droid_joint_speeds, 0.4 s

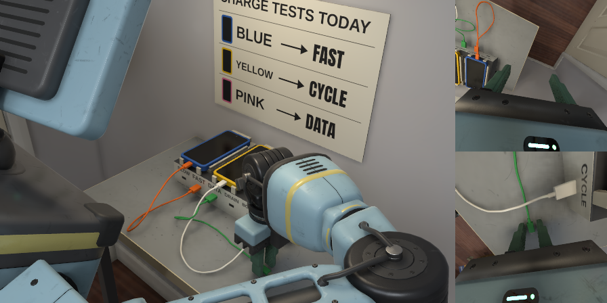R joints 136 43 -106 112 -83 81 -17, 479 -192 865, 0 0 -100, 99 -11 0, 23. L joints 150 51 -84 101 114 -113 65, 460 275 1100, 0 0 -100, -16 99 0, 80. Torso joints 333. Base. Camera -10 -540 1476, 63 57 -52, 67 -74 0

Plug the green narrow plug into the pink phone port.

[-0.01, 0.00, 0.00, 0.00, -0.01, -0.01, 0.00, 0.69, 0.00, 0.00, 0.00, 0.00, 0.00, 0.00, 0.00, 0.27, 0.000, 0.000, 0.000, 0.000]
